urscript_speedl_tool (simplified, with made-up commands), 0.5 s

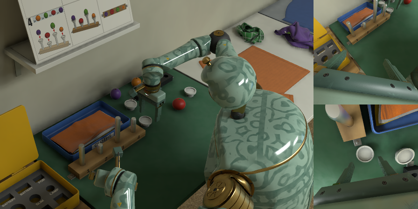R 54 1125 1419, 1 100 0, -75 1 67, 70. L -66 1039 977, -18 68 71, 96 26 -1, 110. Base. Camera 1172, 4 60 80, 100 -7 0

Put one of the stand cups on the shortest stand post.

right: speedl(in_tool([0.024, 0.001, 0.009, 0.00, 0.00, 0.00]), a=5)
right: rq_move(93)
left: speedl(in_tool([0.000, 0.000, 0.000, 0.00, 0.00, 0.00]), a=5)
left: rq_move(0)
set_base([0.000, 0.000, 0.000])
